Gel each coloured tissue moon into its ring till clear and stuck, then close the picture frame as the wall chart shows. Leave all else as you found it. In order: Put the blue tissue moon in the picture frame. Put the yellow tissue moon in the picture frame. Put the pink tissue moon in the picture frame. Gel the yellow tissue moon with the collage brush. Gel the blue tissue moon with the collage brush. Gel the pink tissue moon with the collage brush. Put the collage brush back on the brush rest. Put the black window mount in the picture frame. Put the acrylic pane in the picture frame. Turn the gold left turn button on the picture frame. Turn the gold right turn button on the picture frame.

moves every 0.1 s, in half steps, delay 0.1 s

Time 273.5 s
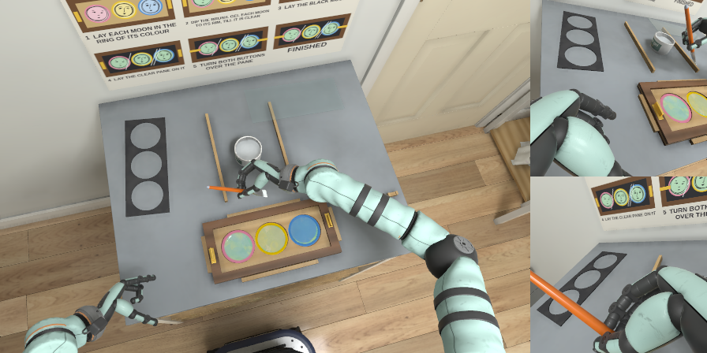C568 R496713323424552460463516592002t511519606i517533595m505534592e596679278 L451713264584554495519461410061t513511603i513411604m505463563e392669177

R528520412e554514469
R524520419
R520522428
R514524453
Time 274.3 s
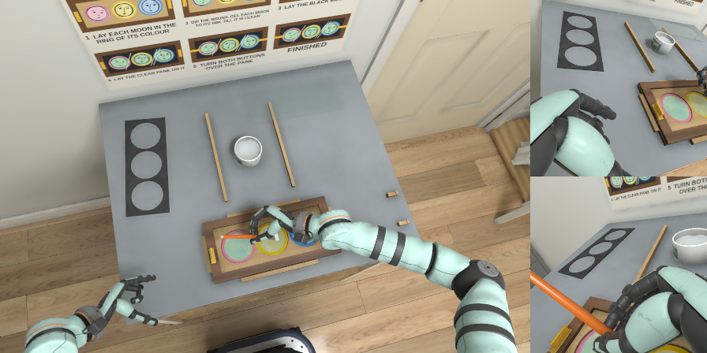C568 R502723301424551460462516591002t511519606i517533595m505534592e611686267 L451713264584554495519461410061t513511603i513411604m505463563e392669177

hold
hold
hold
hold
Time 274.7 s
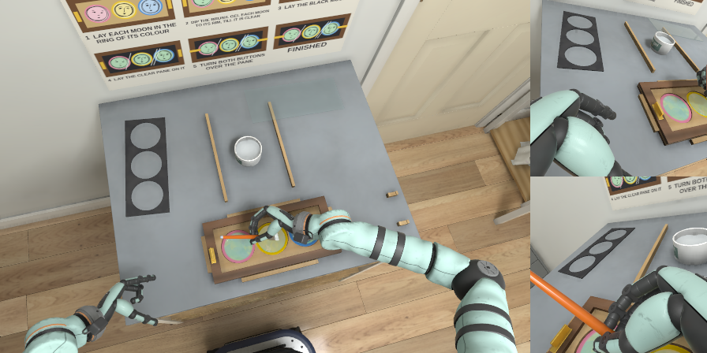C568 R502723301424551459462516591002t511519606i517533595m505534592e611686267 L451713264584554495519461410061t513511603i513411604m505463563e392669177

hold
hold
hold
hold
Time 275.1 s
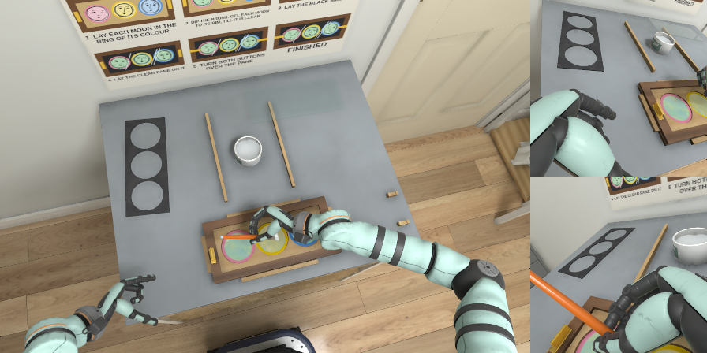C568 R502723301424551459462516591002t511519606i517533595m505534592e611686267 L451713264584554495519461410061t513511603i513411604m505463563e392669177

hold
hold
hold
hold
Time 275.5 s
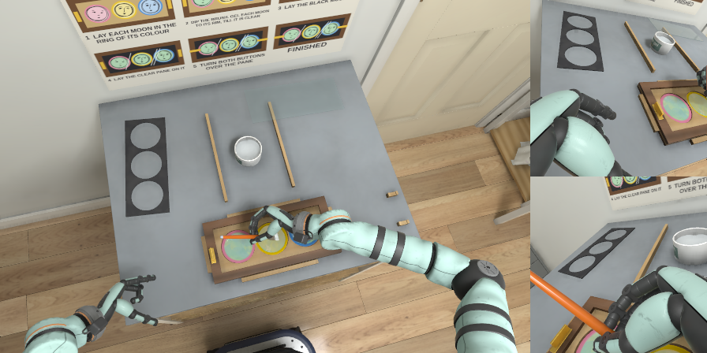C568 R502723301424551459462516591002t511519606i517533595m505534592e611686267 L451713264584554495519461410061t513511603i513411604m505463563e392669177

hold
hold
hold
hold
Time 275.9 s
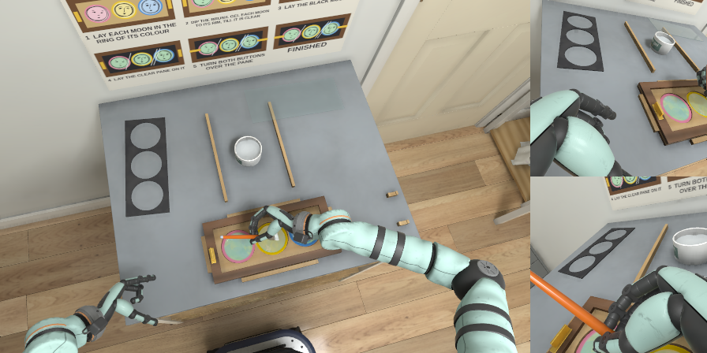C568 R502723301424551459462516591002t511519606i517533595m505534592e611686267 L451713264584554495519461410061t513511603i513411604m505463563e392669177

hold
hold
hold
hold
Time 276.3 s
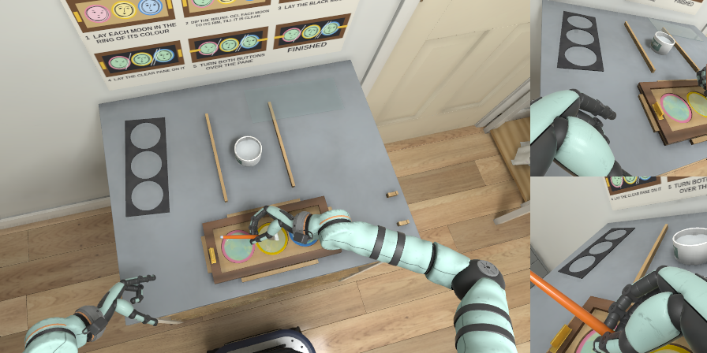C568 R502723301424551459462516591002t511519606i517533595m505534592e611686267 L451713264584554495519461410061t513511603i513411604m505463563e392669177

R513506500
R523514502
R524514504
R518508505
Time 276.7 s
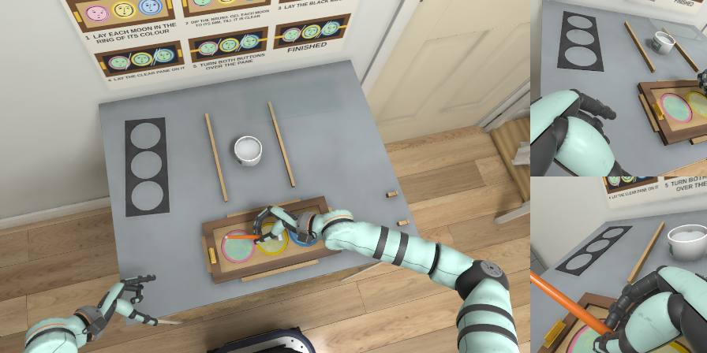C568 R506725302424551459462516591002t511519606i517533595m505534592e613685267 L451713264584554495519461410061t513511603i513411604m505463563e392669177

R505502511
R490498516
R481498516
R478498513
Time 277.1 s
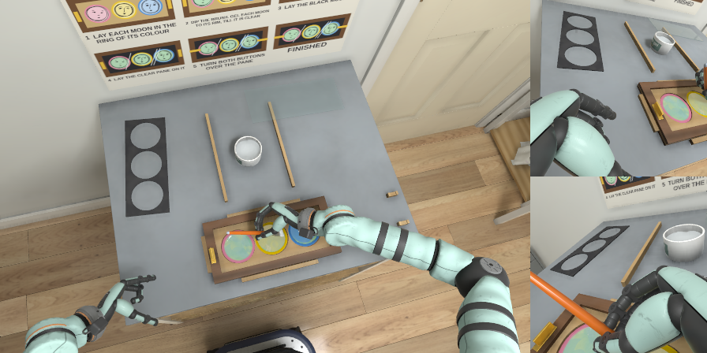C568 R504726305424551459462517591002t511519606i517533595m505534592e611684269 L451713264584554495519461410061t513511603i513411604m505463563e392669177

R473496509
R472498503
R471498496
R474496493500502500500
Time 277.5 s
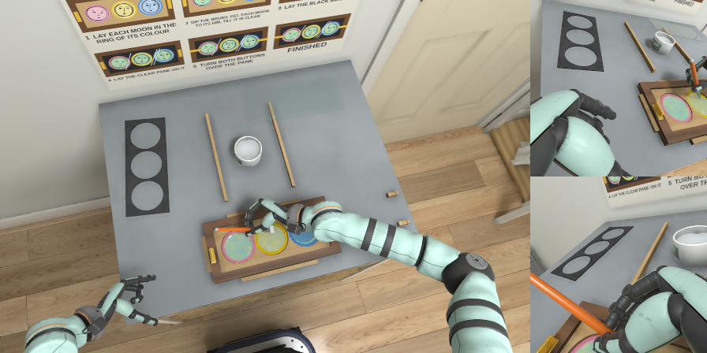C568 R498726306424551459462517591002t511519606i517533595m505534592e605686271 L451713264584554495519461410061t513511603i513411604m505463563e392669177

R475496486
R477496480
R483496475
R487496473
